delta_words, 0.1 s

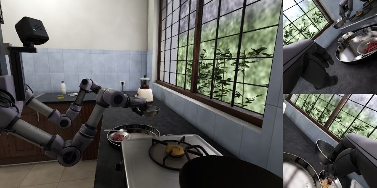R 3 266 835, 33 86 37, 65 -50 57, 0, tips 12 38 124, 21 51 126, 5 52 125, -12 43 55, -28 40 51. L -226 301 1115, 35 93 -13, -87 37 33, 29, tips 15 -25 124, 22 -69 125, 5 -69 125, -13 -69 121, -33 -70 110. Base. Camera 454, 0 19 98, 100 -1 0

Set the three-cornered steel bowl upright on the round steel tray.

R left 15 down 27 away 43 tipnear 1 ccw 7 tipright 1t508538480i498477489m500483490r500499501l500500500 L right 0 tipaway 0 open 1t500500500i500500500m500499500r500499500l500499500 B500500500
